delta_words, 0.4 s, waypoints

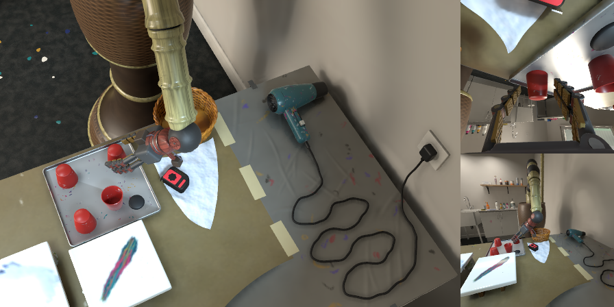R -240 1319 743, -68 71 21, -30 -1 -95, 78. Base. Camera 1370, 5 87 49, 100 -5 0

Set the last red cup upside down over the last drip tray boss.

R right 15 up 45 near 5 tipaway 9 ccw 17 tipleft 1 B500501500
